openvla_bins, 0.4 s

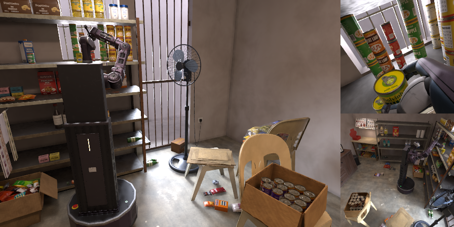R -723 -594 1680, -86 40 31, 20 -30 94, 46, tips 13 13 105, 20 72 107, 5 71 105, -9 36 47, -18 35 43. Base. Camera 1348, -1 -95 -30

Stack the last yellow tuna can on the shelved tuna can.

83 123 151 128 128 128 98 128 128 128 128 128 128 128 128 128 128 128 128 128 128 128 128 128 128
